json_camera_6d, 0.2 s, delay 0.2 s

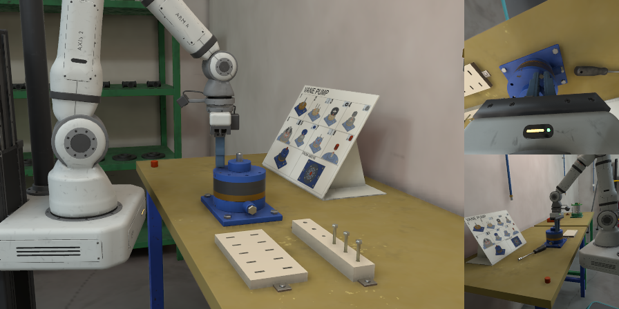R -29 16 1168, 0 98 20, -5 -20 98, 9. Base. Camera 368, 0 -98 -20
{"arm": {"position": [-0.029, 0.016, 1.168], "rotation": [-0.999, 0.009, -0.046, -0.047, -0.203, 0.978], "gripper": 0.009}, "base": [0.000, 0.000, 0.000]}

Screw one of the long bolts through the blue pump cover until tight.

{"arm": {"position": [-0.029, 0.018, 1.169], "rotation": [-0.677, -0.158, 0.719, 0.736, -0.140, 0.662], "gripper": 0.000}, "base": [0.000, 0.000, 0.000]}
